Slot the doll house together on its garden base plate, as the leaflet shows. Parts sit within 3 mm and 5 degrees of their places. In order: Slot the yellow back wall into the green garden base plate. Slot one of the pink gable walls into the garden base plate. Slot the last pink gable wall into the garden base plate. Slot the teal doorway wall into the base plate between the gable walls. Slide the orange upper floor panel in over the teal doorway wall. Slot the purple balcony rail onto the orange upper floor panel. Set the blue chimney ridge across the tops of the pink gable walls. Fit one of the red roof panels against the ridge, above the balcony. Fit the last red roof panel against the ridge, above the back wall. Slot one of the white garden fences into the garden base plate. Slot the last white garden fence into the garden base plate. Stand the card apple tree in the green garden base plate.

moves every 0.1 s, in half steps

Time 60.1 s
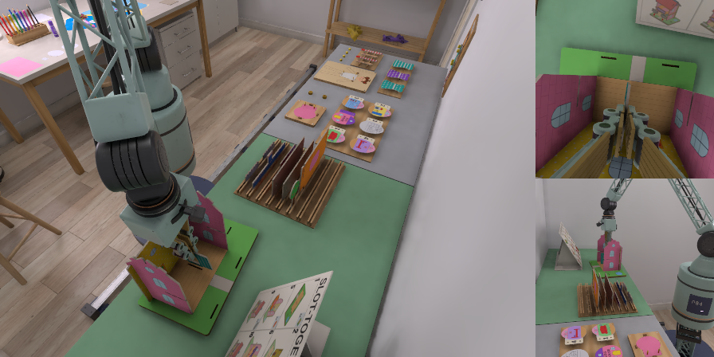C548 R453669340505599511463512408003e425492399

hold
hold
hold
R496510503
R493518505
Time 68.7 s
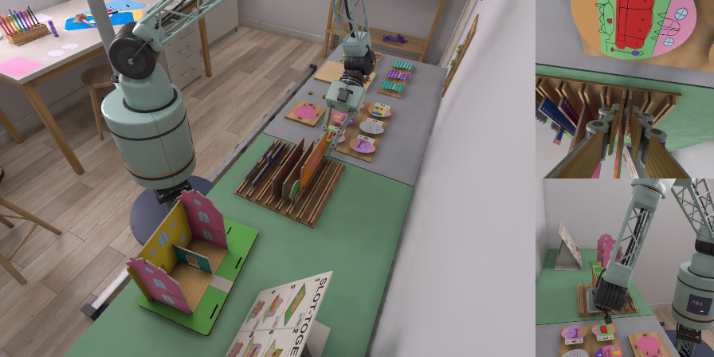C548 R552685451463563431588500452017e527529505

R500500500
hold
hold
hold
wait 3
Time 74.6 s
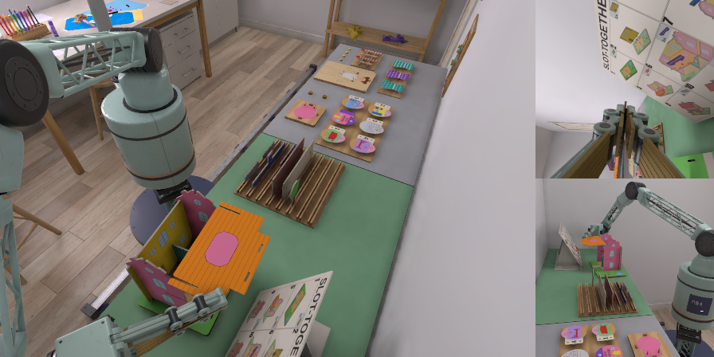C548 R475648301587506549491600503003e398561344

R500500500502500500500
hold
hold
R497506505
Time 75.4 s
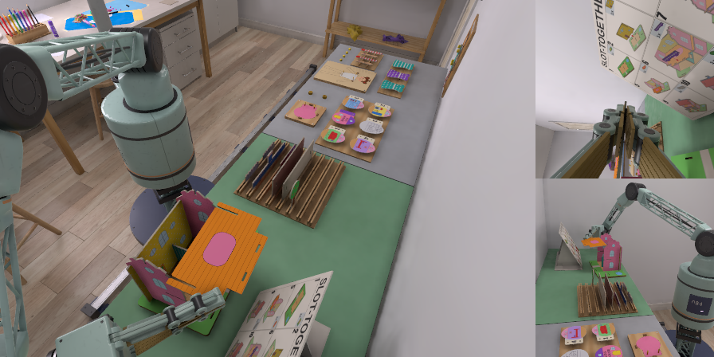C548 R474650302587505549493600503003e397562343

R494508503
R494510501
R494510501
hold
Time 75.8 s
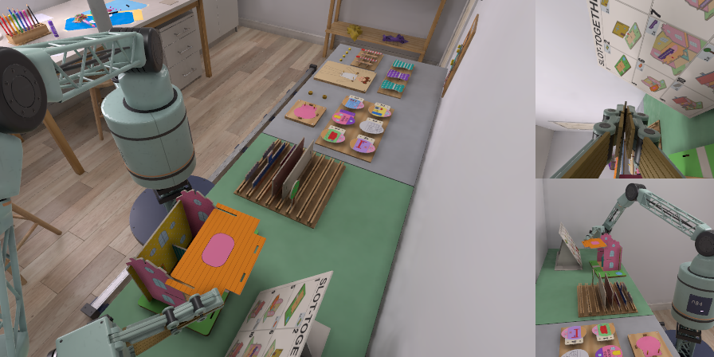C548 R473652302587505549492600504003e397563343

R496504501
hold
R498502500
hold
hold
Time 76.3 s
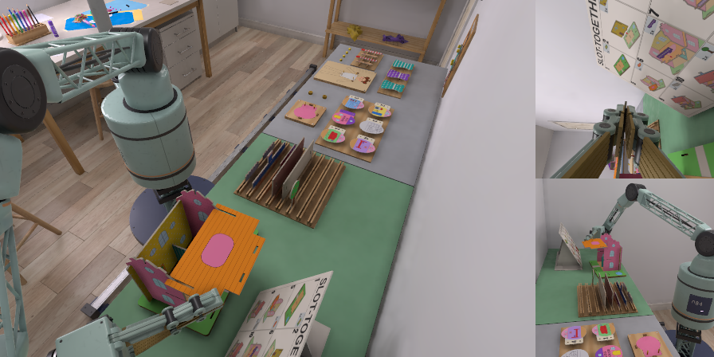C548 R472652302587505549492600503003e396563343

hold
R490526504
R483552507498500500500
R475570508
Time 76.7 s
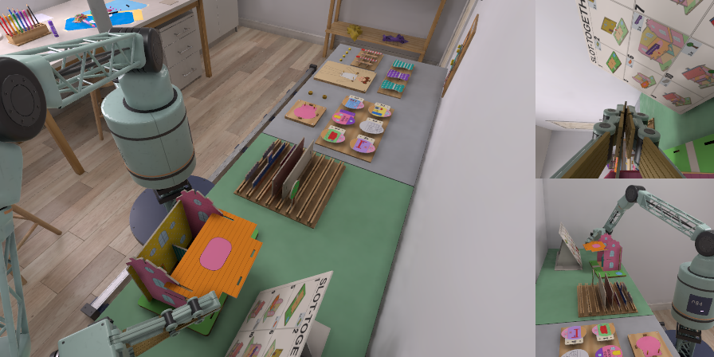C548 R470659303587506549492600503003e395566342

R475570510
R477568508
R481558509
R485544507
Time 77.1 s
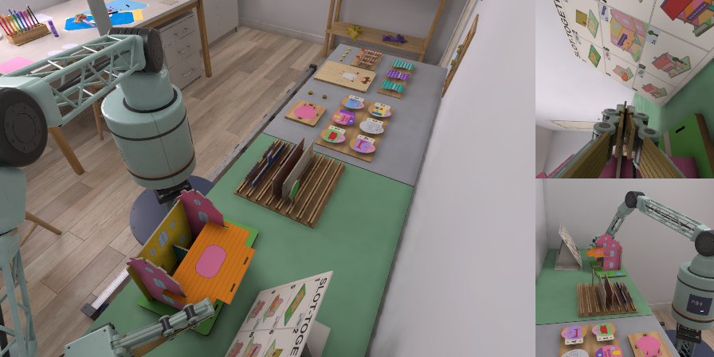C548 R466671305587504549492600505003e392576339

R489526506496498501500
R493512505
R494506503
R494502503496498499500
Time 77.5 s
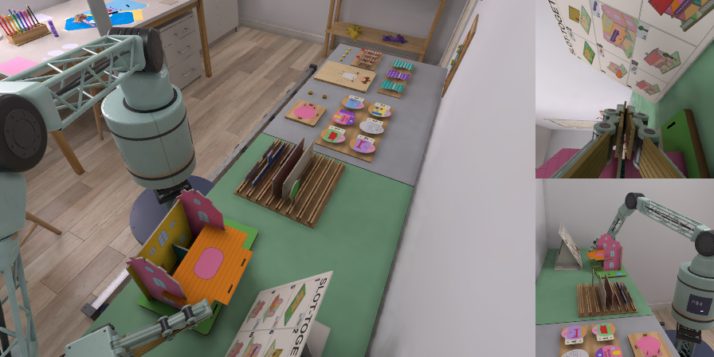C548 R464674306587505549492600504003e391578338

R494502503495498497500
R494500503495498495500
R494498503497498492500
R494498503497498492500
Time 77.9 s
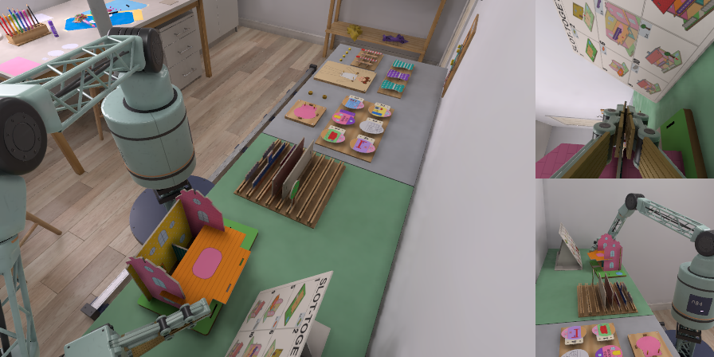C548 R463674306587503550496600502003e391579338

R494498503497498492500
R492498503499500494500
R492498501499500494500
R494498503
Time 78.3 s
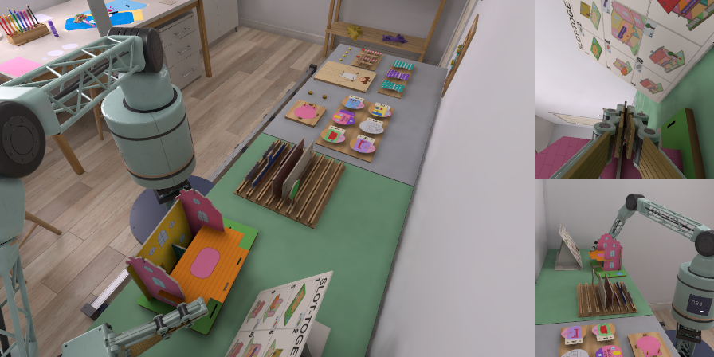C548 R462674306587500549500600500003e390581338

R498500502
hold
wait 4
R500500500500500500511
hold
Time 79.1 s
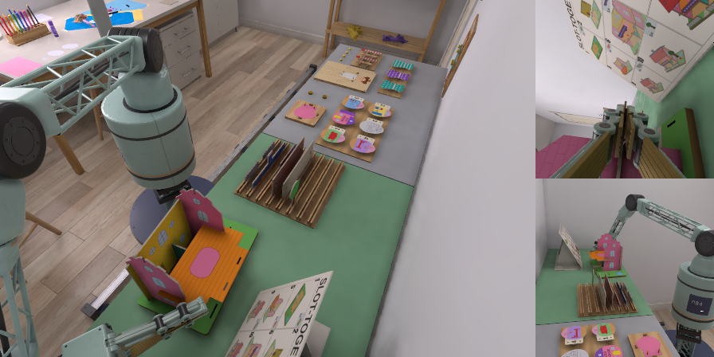C548 R462674307587500550500600500003e390581338

hold
hold
hold
hold
R509500494
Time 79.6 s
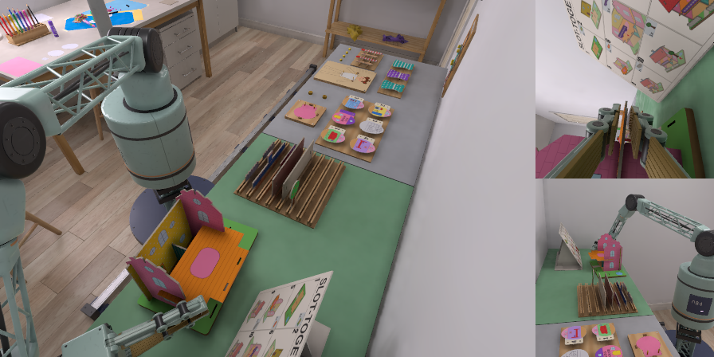C548 R462674307587500550500600500017e390581338

R528500485
R548498475498498502500
R560494471495498505500
R563488475488496512500
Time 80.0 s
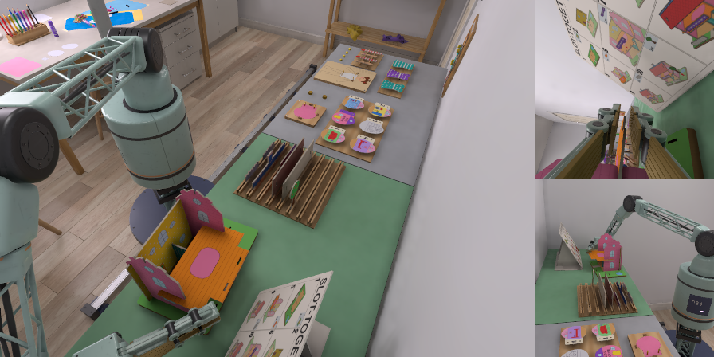C548 R470674302586502552498600499017e396583337

R556482484479494522500
R552478495471488533540
R549476504461484543540
R547478512454478551540
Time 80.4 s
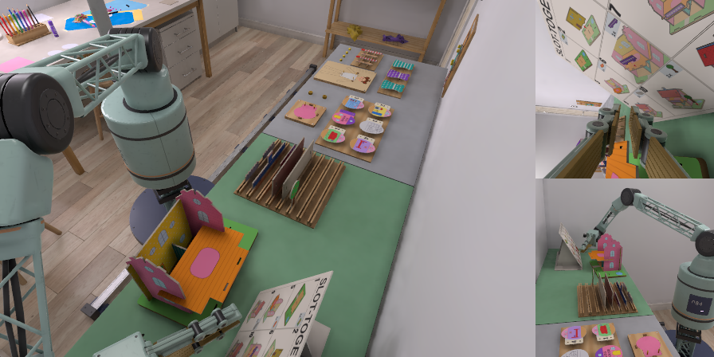C548 R481670301578529556480596480020e407568342

R538480522451474555540
R532490531450472560540
R523496541450468562540
R517504548452466563540
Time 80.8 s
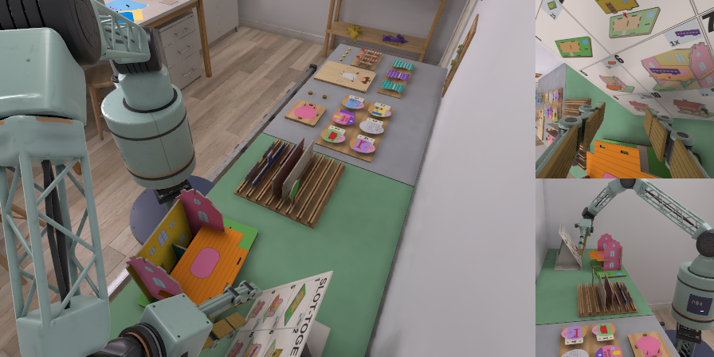C548 R488667307548571552455570445076e425540357

R513514551455464565540
R509518551456462564540
R509522549458462564540
R508522543464466559528
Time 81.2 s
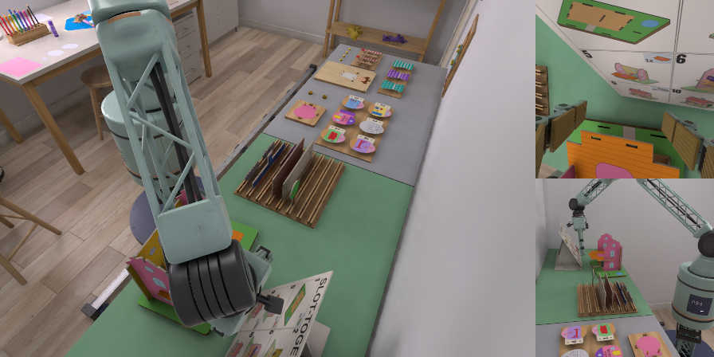C548 R490671317502595533451529418133e448523377

R508520535470470550500
R503516526479478540500
R498512521487484529500
R483508519493490517500
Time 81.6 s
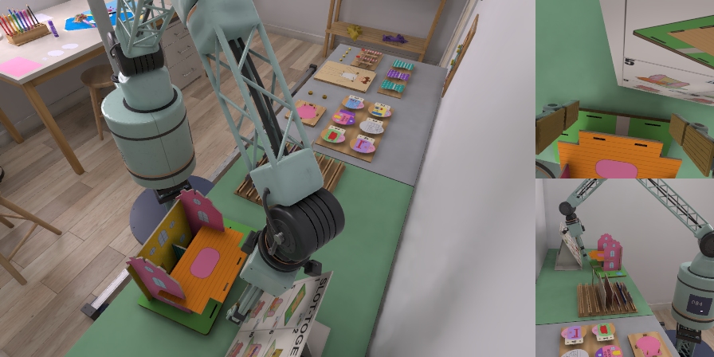C548 R491674323472595515461503408147e463521388

R463504523
R453502522498500502500
R458500517
R471500511
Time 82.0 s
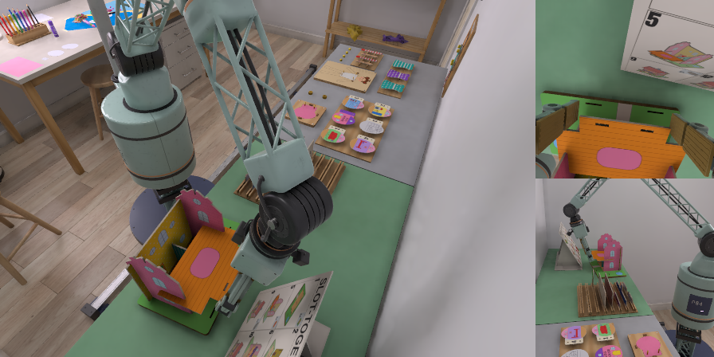C548 R483675327469594512463500407147e461516390

R485500505
R492500503
hold
R498500500
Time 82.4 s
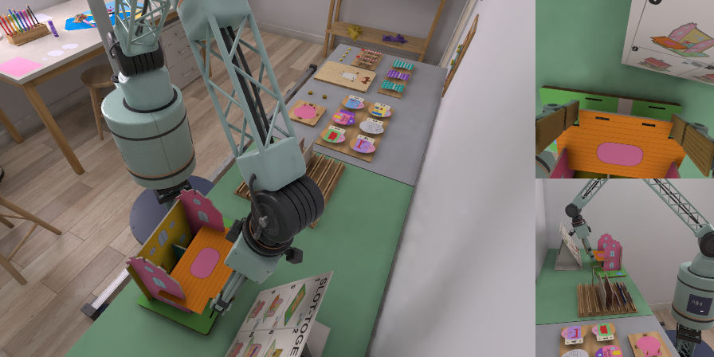C548 R481675328469594513463500407147e460515390

hold
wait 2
R494500501
R489500504
R483500507
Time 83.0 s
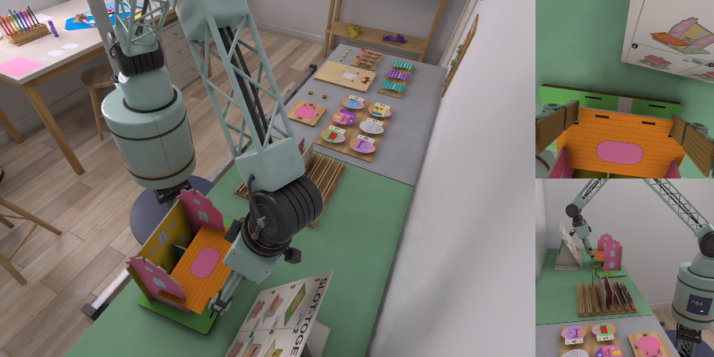C548 R480675328468594513463500407147e460515390

R479500508
R477500508
R479500508
R485500507
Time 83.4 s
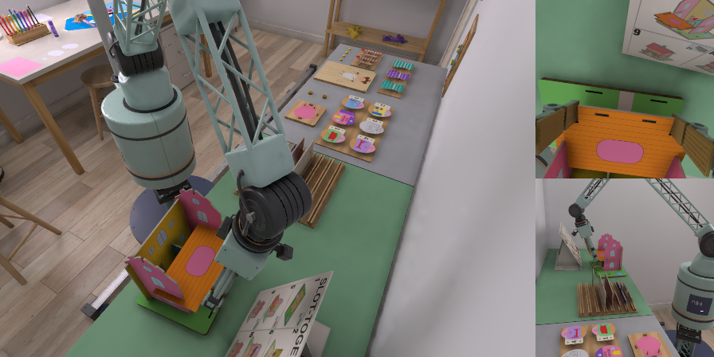C548 R476675329469594512463500407147e457513391

R489500504502500502500
hold
hold
hold
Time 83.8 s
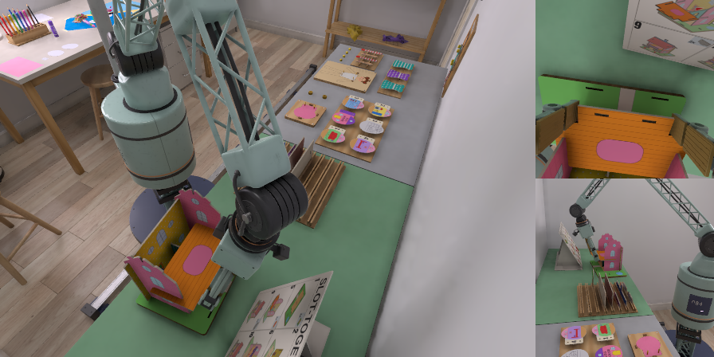C548 R474675330468594513463501407147e457513391

hold
hold
R489500504
R481500507
R477498508500502500500
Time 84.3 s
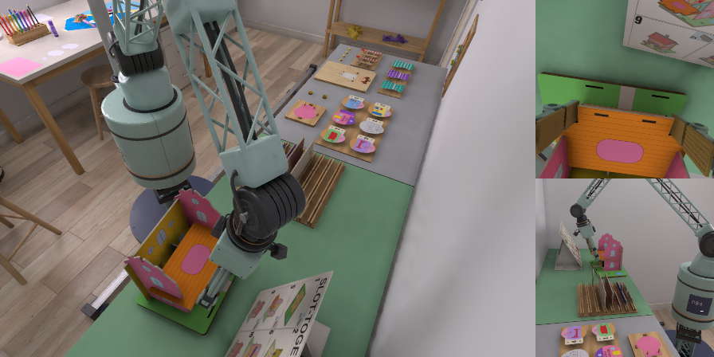C548 R473675331468594513463500407147e456512391

R481498507
R487500504
R492500503
R496500501
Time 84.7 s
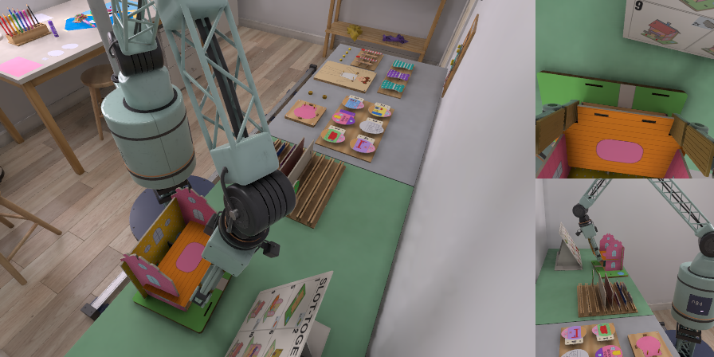C548 R470675332468594513462500408147e454511391

hold
hold
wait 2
R490500504
R481500507
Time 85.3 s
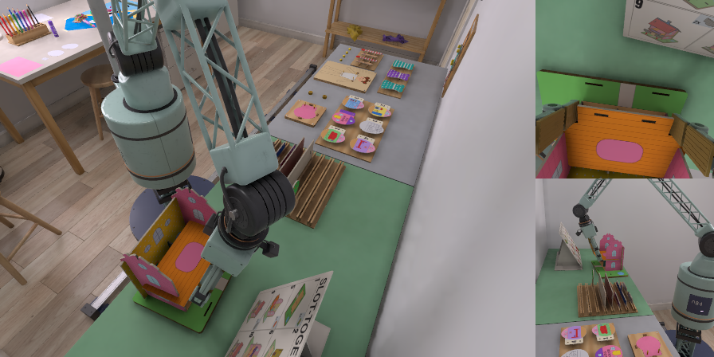C548 R469675332468594514462500408147e454511391

R477500510
R479500510
R487500506
R492500503500502500500
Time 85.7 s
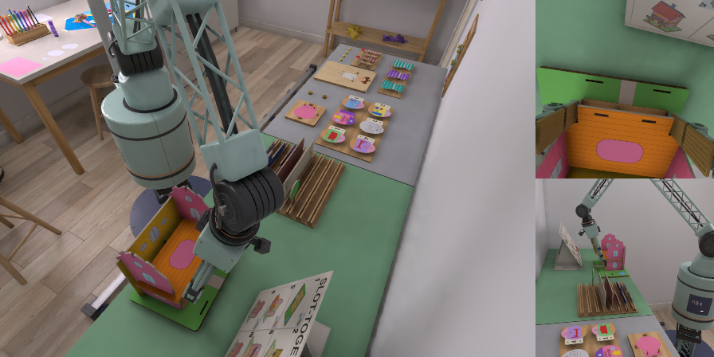C548 R465675333468594513462500408147e452509392

R496500501
R496500501500500500500
hold
hold
hold
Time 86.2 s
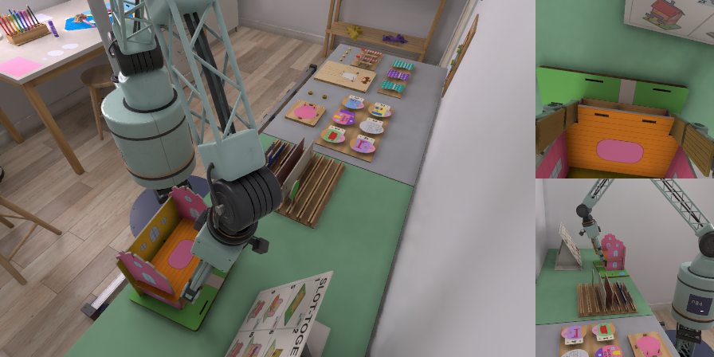C548 R465675334469594514461500408147e451509392

R510482496
R517464493
R518452487502494500500
R511452480504488497500
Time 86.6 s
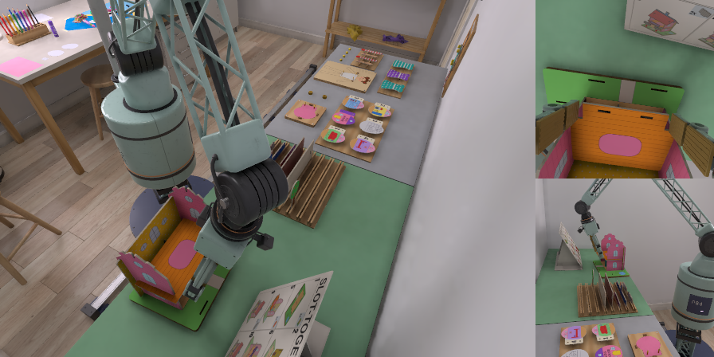C548 R467669332469594513463501407147e451507394

R500452476505480493500
R490450475506470491529
R477448482510458488500
R468444489512448486500
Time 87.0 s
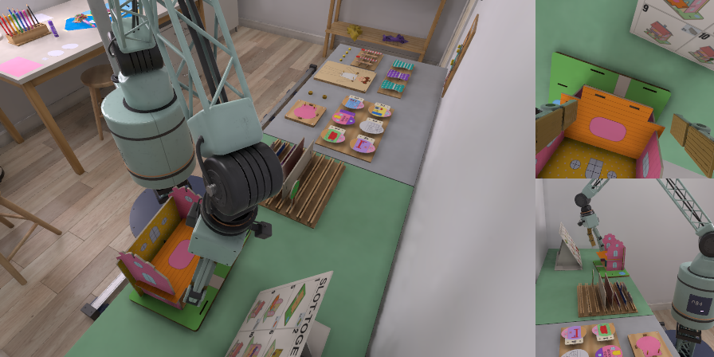C548 R466658327472595512483507402157e446502397

R456442506513440483500
R451446519511436484500
R447458534511434484500
R449472545509434484500
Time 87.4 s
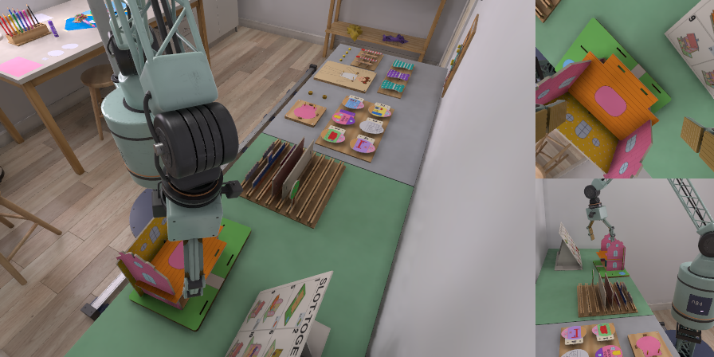C548 R456648331479597508530515406176e435490406

R458490550509432484500
R466502547510432486500
R478518534508434486500
R488528522506440489500
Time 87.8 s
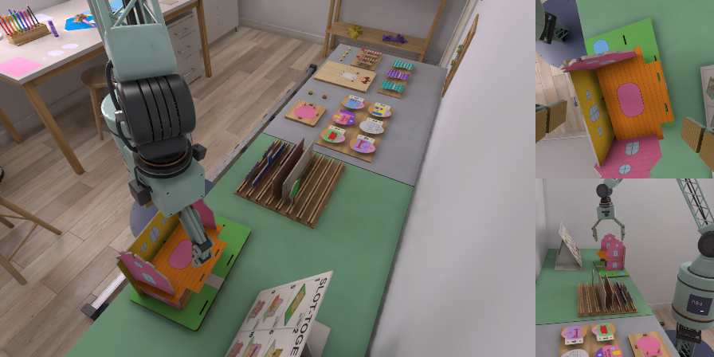C548 R449648340487599505572513432176e426482414

R497536509505450491500
R504540499503460493500
R505552495501472494500
R503560493501482496500
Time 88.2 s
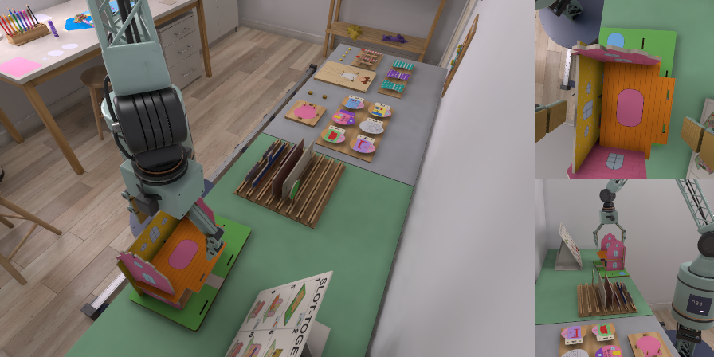C548 R449656341491600503590510458176e426484411

R499558496
R498544500
R498528502
R498516500
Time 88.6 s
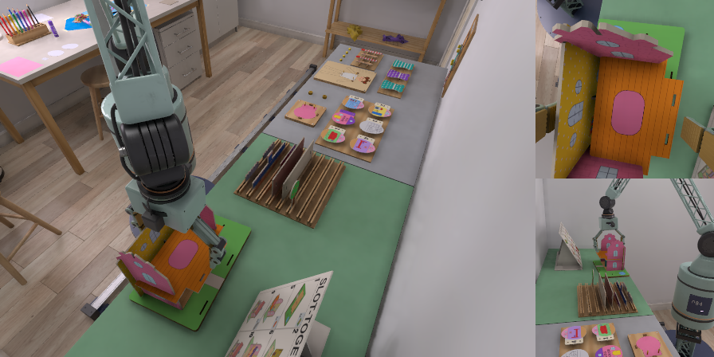C548 R449666340492600504592509461176e428489405

R500508500
R500502500
hold
hold
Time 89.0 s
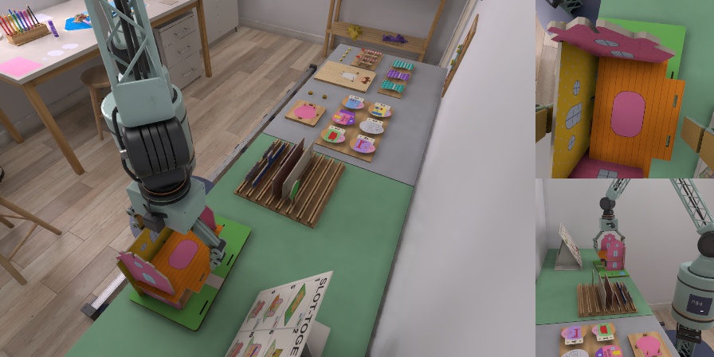C548 R448667340492600504592509461176e429489404

hold
R502512498
R503522495500498500500
R503528495
R502522500
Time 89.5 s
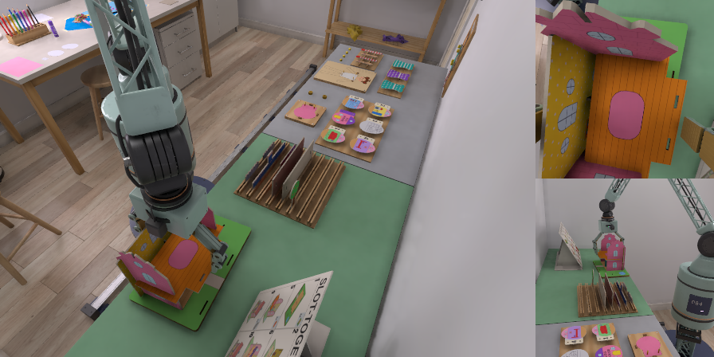C548 R449671340492600504592509462176e430492402

R500516500498500498500
R500510500
hold
R500498500500500500495
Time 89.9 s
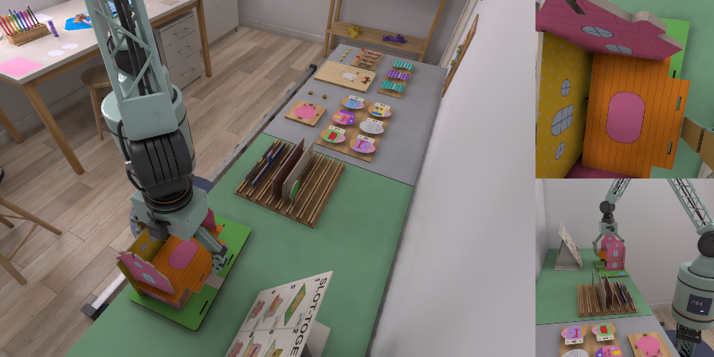C548 R449673340492600503592508462176e430492401

R498496500
R498496500500500500492
R496496503
R494496503500500500496
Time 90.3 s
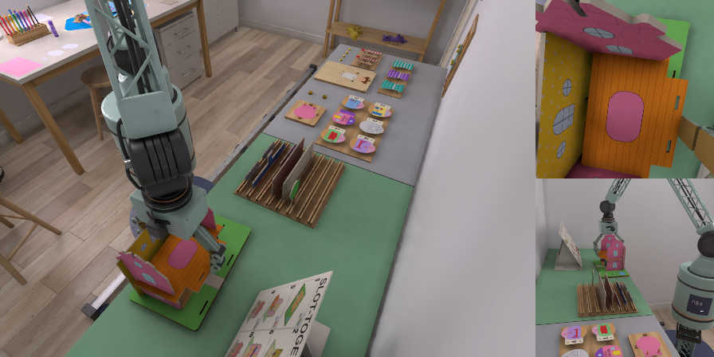C548 R449672340492600503592508462168e430492401

hold
R496498503500500500496
R496498503
R494498503
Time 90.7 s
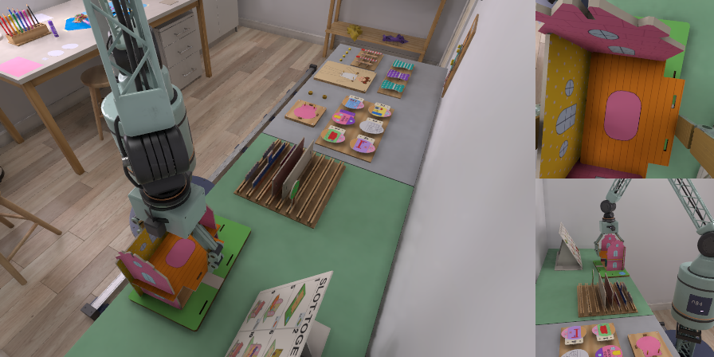C548 R448672340493600503592508462161e429491402

hold
hold
R500500500500500502496
hold
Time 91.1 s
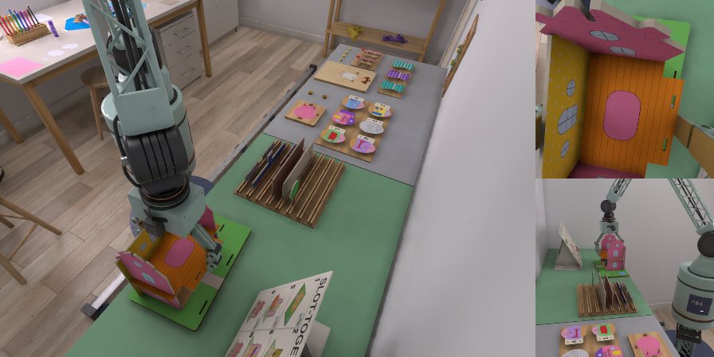C548 R448671340492600503592508462157e429491402

R498500500
hold
hold
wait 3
R500500500500500500516
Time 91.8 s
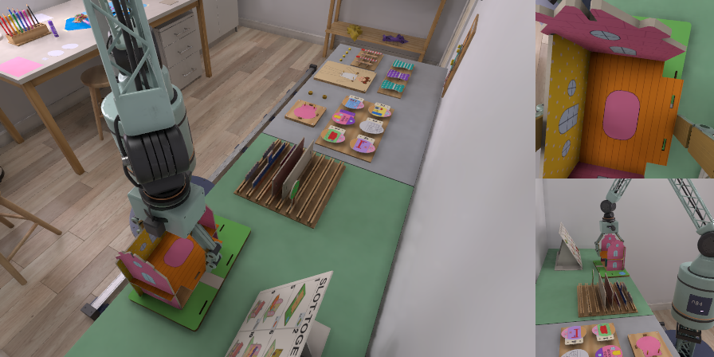C548 R448671340492600503592509462157e429491402

hold
hold
hold
R502488500
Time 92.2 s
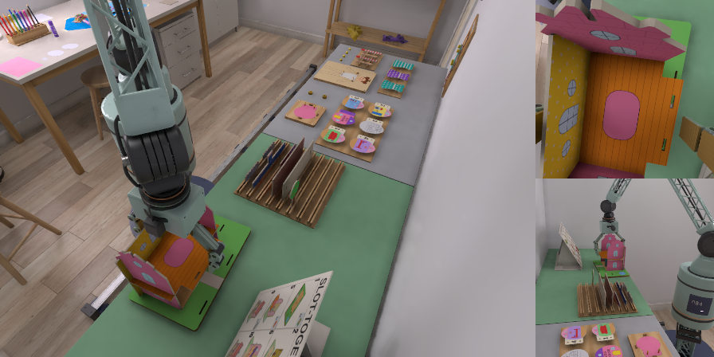C548 R448671340492600503592509462173e429491402

R504468499
R504444499
R506430497
R506424497
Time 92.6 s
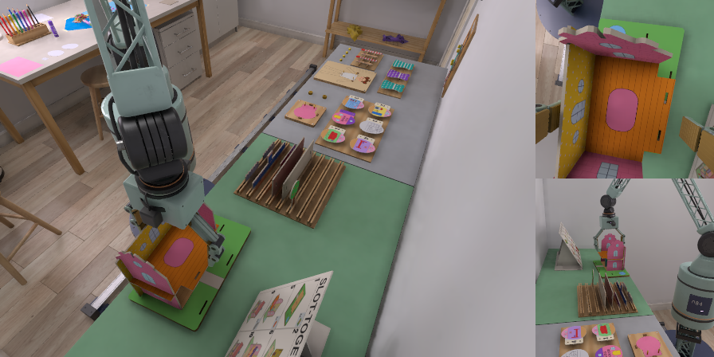C548 R448662340492600502592508462173e427486408

R508424497502500500500
R508430511
R514438534
R524450567500502498500
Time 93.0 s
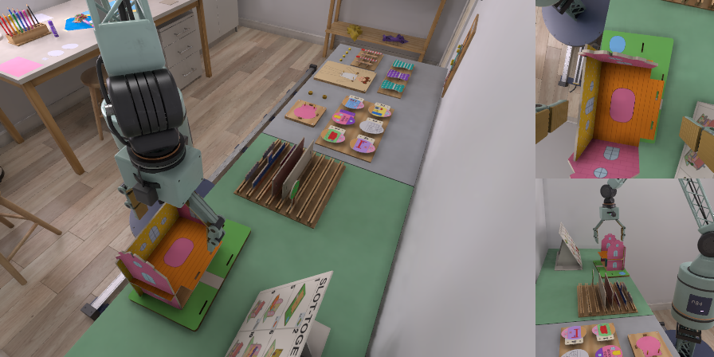C548 R450647343492600503592508462173e424479418

R535464597500504498500
R545478616500504498500
R556490620502504498500
R564500621501504496500
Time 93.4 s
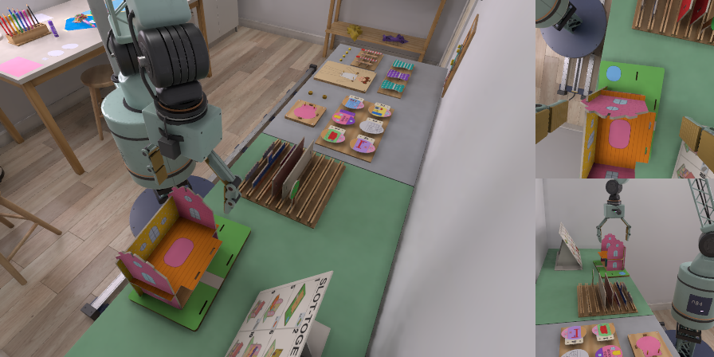C548 R459641365494600501591506459173e425471435

R571508615
R575516613503502495460
R578520610505504495460
R580522608505504495460
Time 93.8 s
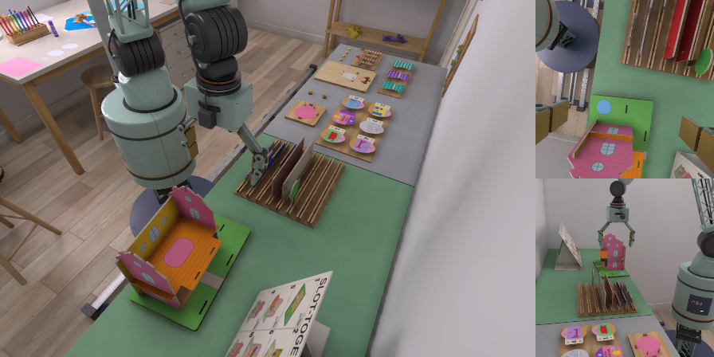C548 R474644388495600499590504457167e431468447

R583524605505502495460
R585528603503502495460
R587528603503504493460
R587528601505504493460
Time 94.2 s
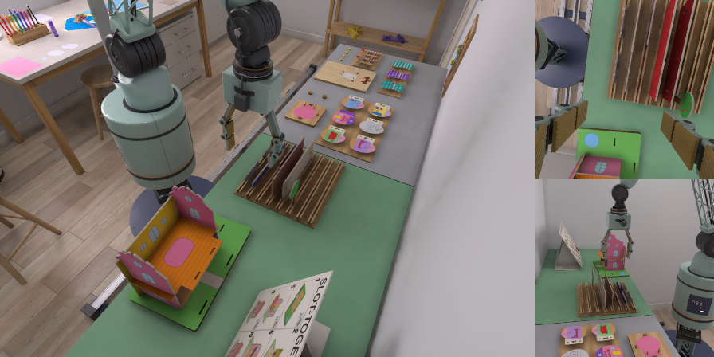C548 R491649409496600498589503454117e441469455

R585526603505502493460
R585526603505502493460
R581526606505502493460
R577530602505502493460
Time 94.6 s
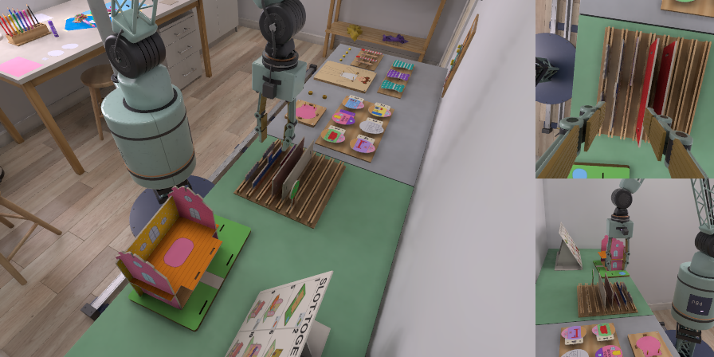C548 R508654430498600498588501453059e452471463

R566532598505500495460
R548532579505500495467
R529534548
R512530522
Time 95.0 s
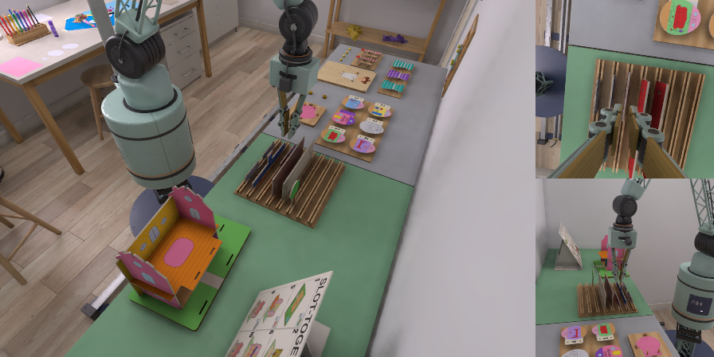C548 R518660447499600498588500453012e462474470

R508520509
R503510504
R502506502
R500502502502500500500
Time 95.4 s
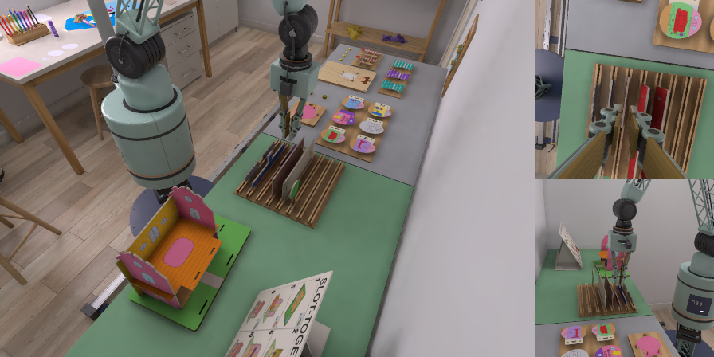C548 R519663448500600500588500453012e465476468

hold
R500500500
hold
hold
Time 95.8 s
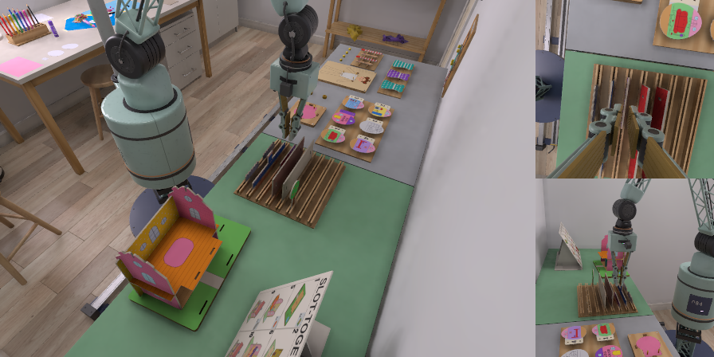C548 R519663448500600500588500452012e465476468

hold
R500518500
R502536500
R502556500
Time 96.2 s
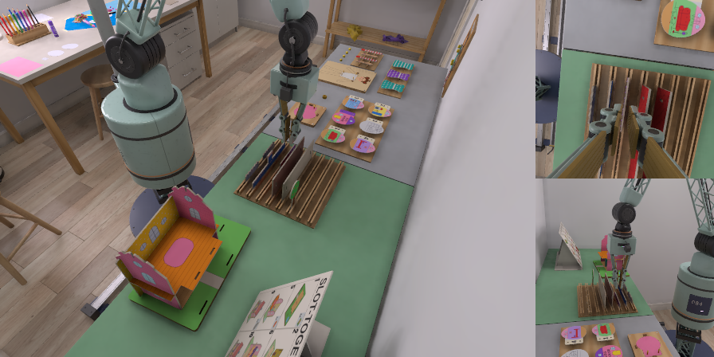C548 R520668448500600500588500452012e468478467

R500562500
R500568500
R500566500
R500554500
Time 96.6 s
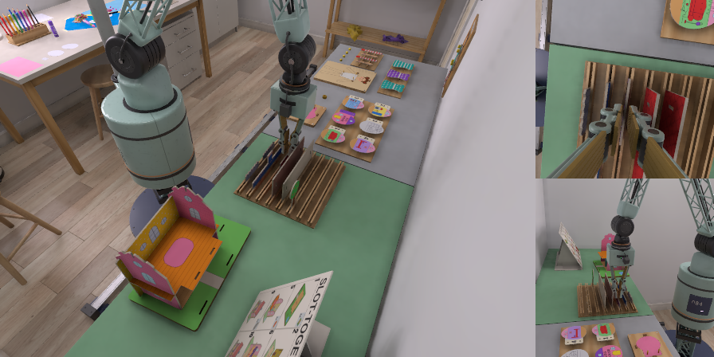C548 R519682448499600500588501452012e480486463

R500540500
R500522500
hold
hold
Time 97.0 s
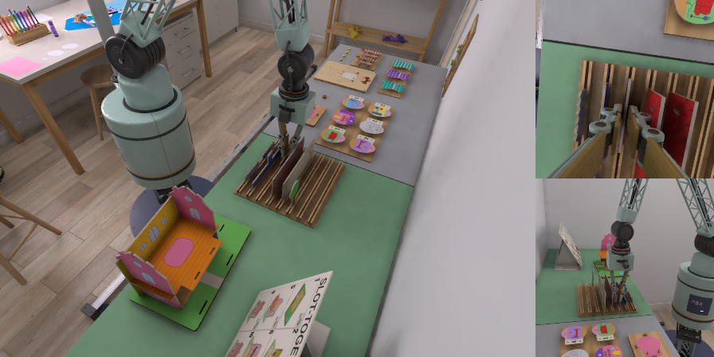C548 R519686448500600500588500452012e484490461

R500500500500500500488
hold
R500500500
hold
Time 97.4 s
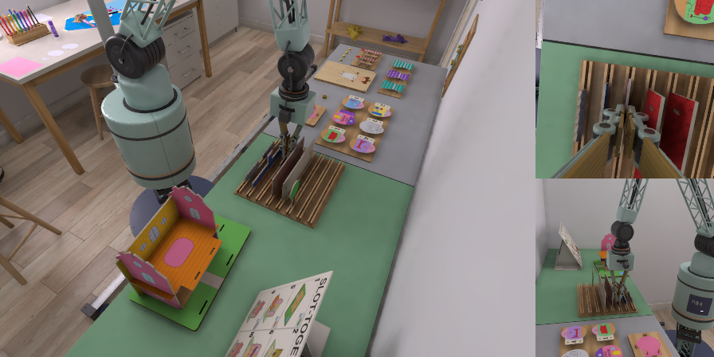C548 R519686448500600500588500452003e484490461

hold
hold
hold
hold
